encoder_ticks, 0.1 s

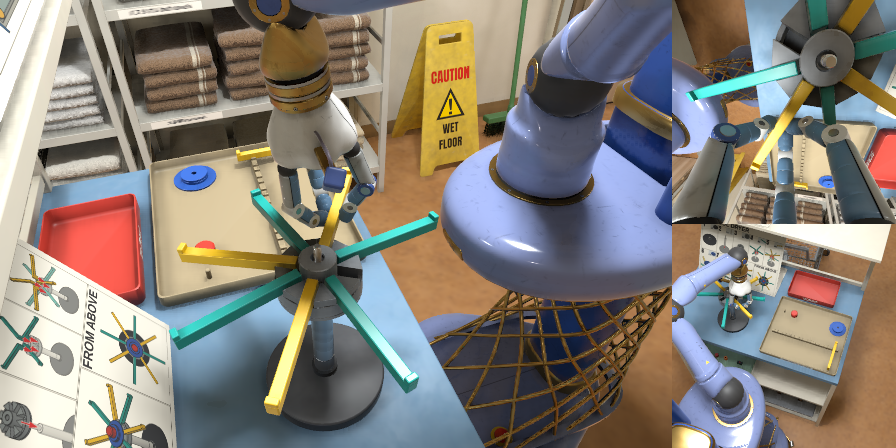R joints -70 46 -85 100 42 87 9, 446 103 210, -15 -3 -99, 83 -54 -11, 8, tips 0 -18 147, 10 5 144, -5 5 145. Torso joints 501. Base. Camera 574 536 585, -23 -72 -66, -95 32 -2
1252,2566,1083,3188,2521,3033,2154,8,0,-18,147,10,5,144,-5,5,145,501,0,0,2048

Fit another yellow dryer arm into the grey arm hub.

1252,2569,1088,3196,2526,3022,2152,0,0,-5,142,9,-1,142,-2,-6,141,501,0,0,2048
